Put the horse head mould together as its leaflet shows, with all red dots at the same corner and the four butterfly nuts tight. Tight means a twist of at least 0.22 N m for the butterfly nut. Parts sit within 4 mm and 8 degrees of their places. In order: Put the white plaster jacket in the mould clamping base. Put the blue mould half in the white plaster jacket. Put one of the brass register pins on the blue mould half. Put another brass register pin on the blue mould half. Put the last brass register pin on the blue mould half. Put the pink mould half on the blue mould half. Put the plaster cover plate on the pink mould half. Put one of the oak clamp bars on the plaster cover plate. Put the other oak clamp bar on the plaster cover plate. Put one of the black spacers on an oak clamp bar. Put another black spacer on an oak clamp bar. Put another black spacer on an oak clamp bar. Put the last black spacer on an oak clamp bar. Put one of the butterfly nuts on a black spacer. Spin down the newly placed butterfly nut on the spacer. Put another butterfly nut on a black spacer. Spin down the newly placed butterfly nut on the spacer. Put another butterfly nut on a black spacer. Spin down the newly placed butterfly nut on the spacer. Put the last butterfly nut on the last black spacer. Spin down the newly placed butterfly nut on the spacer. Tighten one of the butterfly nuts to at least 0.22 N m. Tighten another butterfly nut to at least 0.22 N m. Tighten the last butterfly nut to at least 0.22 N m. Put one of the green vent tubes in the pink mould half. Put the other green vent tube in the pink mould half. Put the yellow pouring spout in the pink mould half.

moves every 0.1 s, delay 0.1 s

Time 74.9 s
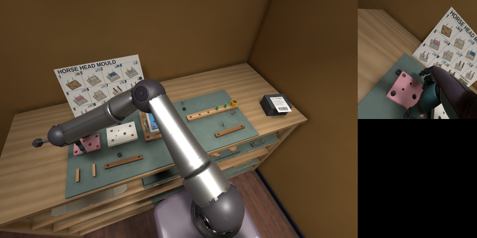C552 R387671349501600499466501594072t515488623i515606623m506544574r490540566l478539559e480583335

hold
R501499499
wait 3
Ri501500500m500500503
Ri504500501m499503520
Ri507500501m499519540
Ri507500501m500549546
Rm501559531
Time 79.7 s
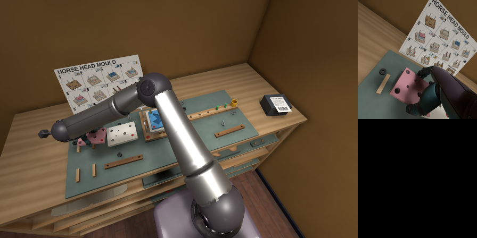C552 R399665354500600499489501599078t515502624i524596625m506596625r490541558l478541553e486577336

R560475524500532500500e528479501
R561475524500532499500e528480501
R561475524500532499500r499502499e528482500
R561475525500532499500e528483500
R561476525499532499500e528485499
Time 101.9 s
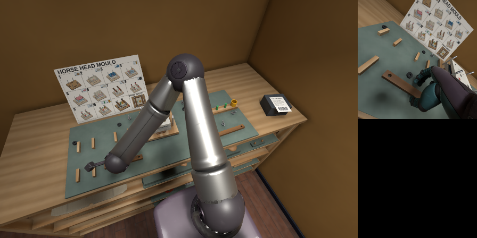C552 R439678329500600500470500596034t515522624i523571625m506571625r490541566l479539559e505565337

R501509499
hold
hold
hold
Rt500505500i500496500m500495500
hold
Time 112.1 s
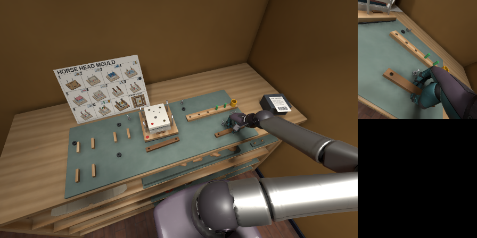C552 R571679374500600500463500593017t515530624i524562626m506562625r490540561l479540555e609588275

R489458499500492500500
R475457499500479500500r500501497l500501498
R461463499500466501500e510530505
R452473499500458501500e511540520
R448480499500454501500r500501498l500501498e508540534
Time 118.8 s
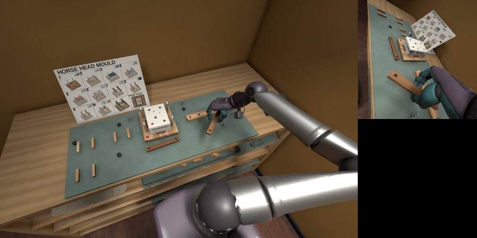C552 R539652369500600501405500531017t515530625i523562625m506561625r490541557l478541552e610597288

R449493502500451500500e480517571
R449493502500451500500r500501499l500501499e472513573
R449493502499451500500e465511573
R450494502499451500500
R449493502500451500500
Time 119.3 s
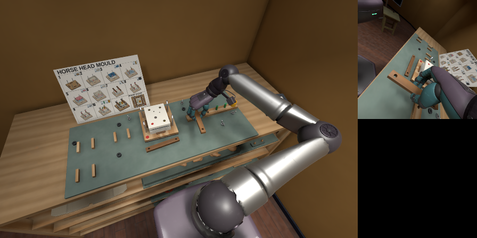C552 R518650371500600500408500460017t515530625i523562625m506561625r490543556l478542551e599603318

R449493502500452500500
R449493501500452500500e439501560
R450493501500452500500e433493554
R450493501500451500500e427477546
R450493501500451499500e421460536
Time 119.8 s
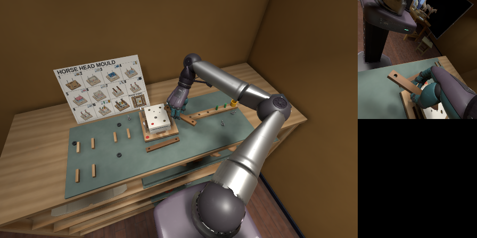C552 R499647371499600500450500413017t515530625i523562625m506561625r490543556l478542551e579603338

R451493501500453499500e418453526
R454494501500456500500e419456517
R460497501500461500500e427464509
R467501501501467500500e437473504
R476507501501476500500t500518494e454485502
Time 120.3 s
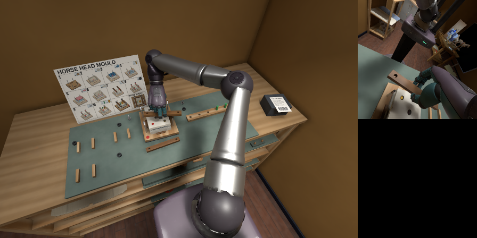C552 R479646372500600500518500402017t515530625i523562625m506561625r490543556l478542551e542584349

R487513500500486500500e474496502
R495514500
hold
hold
R501500499501500501500
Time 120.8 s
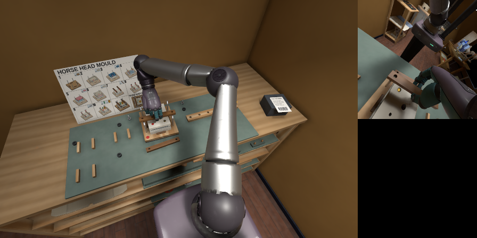C552 R475650373500600499530499405017t514530624i523562625m506562625r490543556l478542551e535584350

hold
hold
R501502498499500499500
R502505498
R502507498498499499500
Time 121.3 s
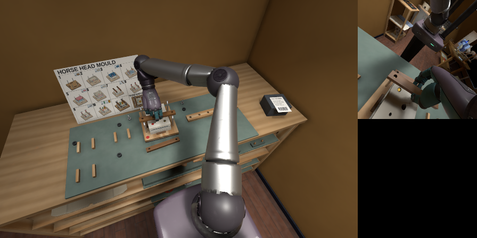C552 R475651372500600499530499405017t514530624i523562625m506562625r490543556l478542551e535584350

R501508499
R501509499
R501511499500500500500
R501514499
R501516499
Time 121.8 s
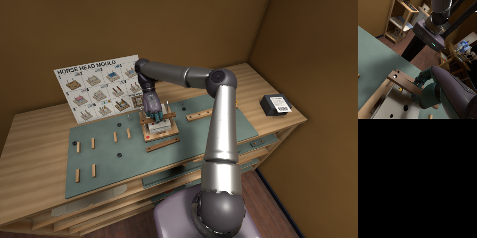C552 R476656372501600498530498405017t514530624i523562625m506562625r490543556l478542551e535586351

R500518499
R500517499
R500512499
R501506499
hold
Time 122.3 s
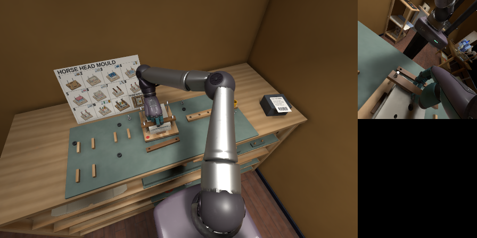C552 R475662372501600498530498405017t514530624i523562625m506562625r490543556l478542551e534589352

hold
Rt501509498i499495499m500495499
Rt501500500i500501500m500499500
Rt500498500i500502500m500502500
Rt500496500i500504500m500504500
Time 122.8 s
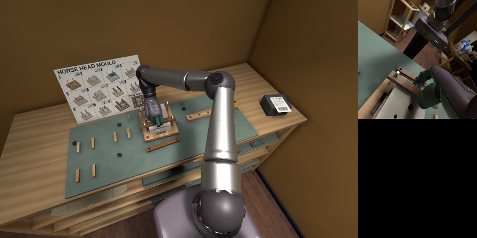C552 R475662372501600498531498405018t514529624i523563626m506562626r490543556l478542551e534589352

Rt500492500i500507500m500509499r500499502l500499501
Rt500491500i500507500m500509499r500497503l501498505
Rt501491500m500505499r500498506l500498503
Rt501493500r500499504l501498505
R501496499r500500503l500500503
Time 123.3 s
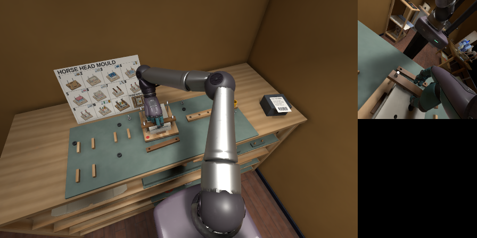C552 R476662372501600498531498405035t515521624i523571625m506572625r490540561l478540555e534589352

R501488499501500501500r500500502
R501485499502500501500t500500501r500500502l500500502
R501488499t500504501r500500502
Rt500504500r500500502
Rr500500502l501500501
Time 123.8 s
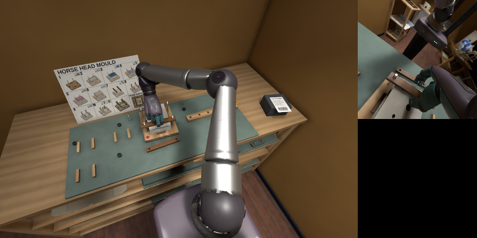C552 R476658372500600500531500405036t515520625i523571625m506572625r490540564l478540558e535586351

Rr500500502
Rt500501500
Rl500499501
hold
R502499499
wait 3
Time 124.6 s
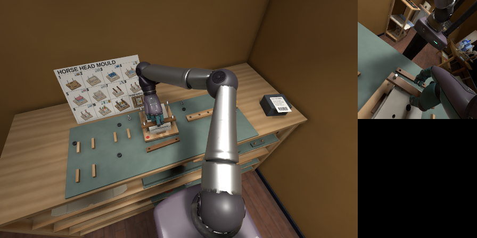C552 R476658372500600500530500405033t515523624i523571625m506572625r490540566l478539560e535586351

hold
Rt499496501i500505501m500495498
Rt499486502i498516502m499484488
Rt500474501i496526501m500473467
Rt501471498i494525498m500477458
Rt500478496i494519496m501488467
Rt500488497m501498481
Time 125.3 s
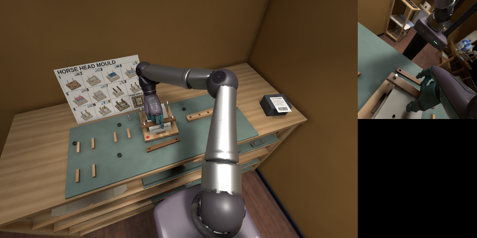C552 R476658372500600500530500405056t515500626i520597627m505545594r490540566l478539560e535586351

hold
Rm500501496
hold
R501499498500501500500t500510501i499495501m500500499
R500494496500504500500t500512501i499489501
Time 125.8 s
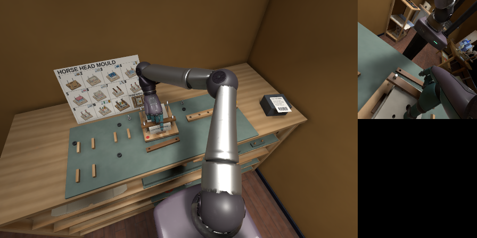C552 R476658372500600500530500405069t515489623i515604624m506544575r490540566l478539560e536586351

R498490492500509500500t500515501i500488501
R495489483500518500500t500513500i500487500
R492492475500528500500t500513500i500487500e522491493
R490494469500535500500t500513500i500487500
R489495466500539501500t500513500i500487500
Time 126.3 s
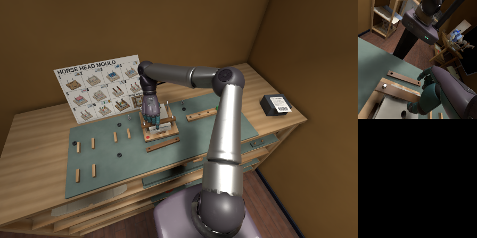C552 R474655367500600500508500400040t515509624i515585625m506543574r490540566l478539560e539583349

R488497464500541501500t500511500i500487500
R488500464500541501500t500509500i500489500
R489514466499539501500t500507500i500496500
R490528470499535501500t500502500i500496500
R493540480499524501500t500499500i500501500
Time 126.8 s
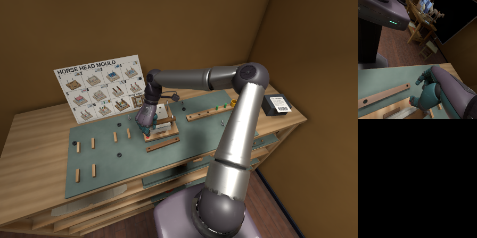C552 R468658351500600500448500414018t515524624i515571625m506543574r490540566l478539560e553575342

R497544489500513501500t500502499i500495499m500500499l500500499
R499539496t500499500i499500500m500501500l501500500
R500529498t500506499i500495499m500500499l500500499
R500517498t501510498i501491498m500500497r500500497l501501498
Rt501514497i502487497l501500497
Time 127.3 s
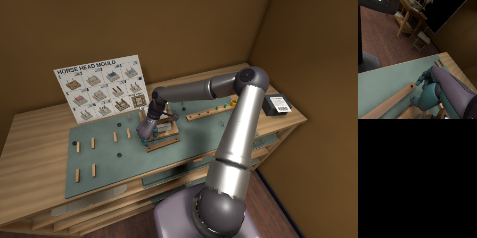C552 R467672349500600500439500421015t515526624i515568625m506543574r490540566l479539559e554579344

R501502499t500497501i500503501m500500501r500500501l500500501
Rr500500502
Rt499491502l500500502
hold
R500502499
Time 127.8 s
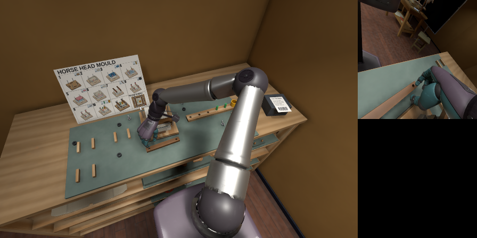C552 R467673349500600500439500421015t515526624i516568625m506543574r490540566l479539559e554580345

R499508498
R498511497
R498510498
R500508499
R501508499
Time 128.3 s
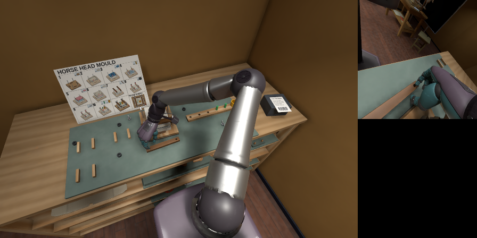C552 R467676348500600500439500421015t515526624i515568625m506543574r490540566l479539559e553582346

R501507499
hold
R501502499
R503502499
R505502498i499501501
R507501496
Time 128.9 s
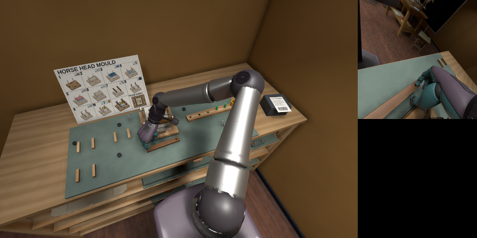C552 R467678348499600500439500421015t515526624i515567625m506543574r490540566l479539559e553583346

R509500495i499502501
R511500494i500501500
R511500495
R510500495
R508500497
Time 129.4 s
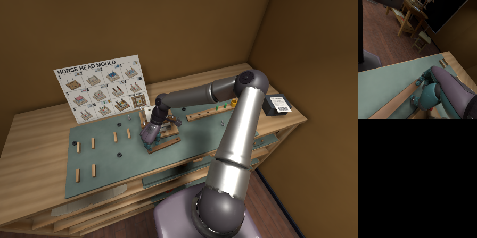C552 R470678347499600500439500421016t515525624i514569626m506543574r490540566l479539559e556582345

Ri501499500
hold
R501500499
hold
hold
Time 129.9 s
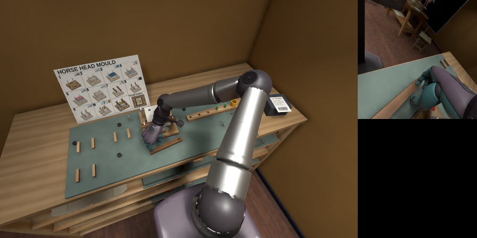C552 R472678346499600500439500421016t515525624i515569626m506543574r490540566l479539559e557582344

R501492499i500498499
R501486499e503495496
R500486499e503495496
R500491499i500501500e501498498
Re500499500
hold
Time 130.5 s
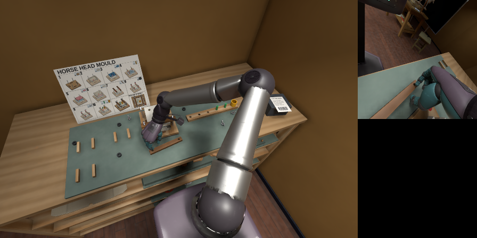C552 R472675346500600500439500421015t515525624i515567625m506543574r490540566l479539559e558580343

hold
hold
Rt500499500i500502501m500500501
Rt500491502i500511503m499498510
Rt500480502i501522502m498511532
Rt500469500i504528500m498539548
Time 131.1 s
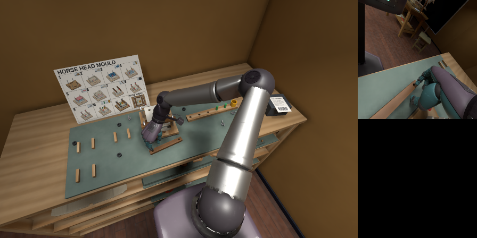C552 R472675346500600500439500421022t515521625i515575627m506542580r490540566l479539559e558580343

Rt501474498i505523498m500561540
Rt500482497i506517497m502553520
Rt500491498i505508498
Rm501510499
Rt500498499
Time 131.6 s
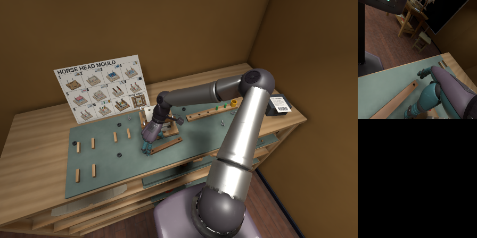C552 R472675346500600500439500421096t515490624i522604625m506603626r490540566l479539559e558580343

hold
R500494499t500512501i500489501m500489500
R500484499t500517501i500488501
R501468499t500516501i500487500m500489500
R501451499t500513500i500490500m500489500
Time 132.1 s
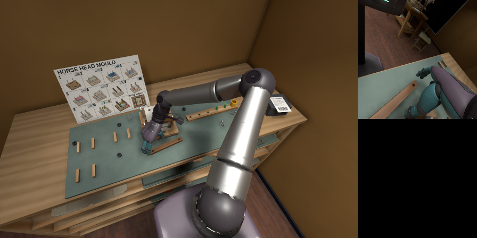C552 R472673346500600500439500421083t515498624i523596626m506597626r490540566l479539559e558579342

R501437500500499500500t500514500i500488500m500488500
R501429500500497500500t500515500i500488500m500488500
R503431500500489500500t500512500i500489500m500488500
R507439501500477499500t500503500i500489500m500488500
R511453503500465499500t500501500i500495500m500494500
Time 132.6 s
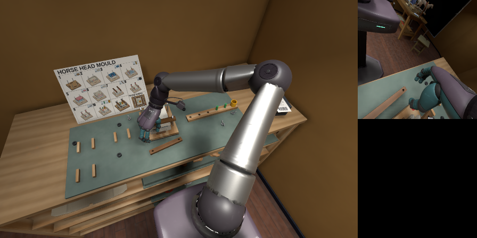C552 R472648346499600501442500419046t515519624i523579625m506581626r490540566l479539559e560567334

R512469505499458499500t500502500i500495500m500495500
R513481505499456500500i500498499m500498499e479515519
R513488505499455500500i500498500m500498500
R514495504500455499500t500504499i500497499m500496499
R514504504500454499500t500501500i500501500m500499500
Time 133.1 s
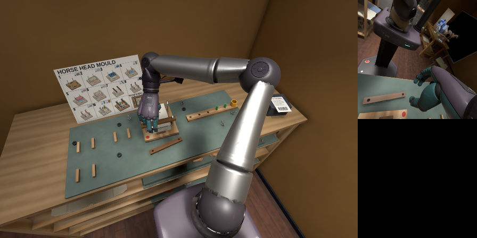C552 R477634348499600500494500400034t515522624i523571625m506572625r490540566l479539559e553569338

R512522504500460499500i500501500e478506511
R509545503500471499500t500498500e482512513
R505564501500483499500t500499500
R503574500
R502572499
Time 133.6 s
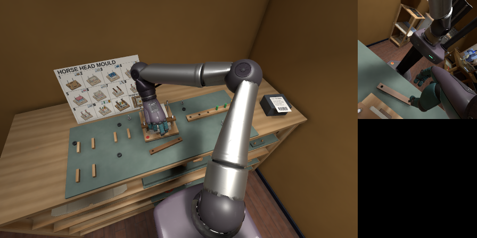C552 R481646350500600500544500410034t515522624i524572625m506571625r490540566l479539559e546574344

R501564499
R501551498
R500538499
R501524499
R501512499
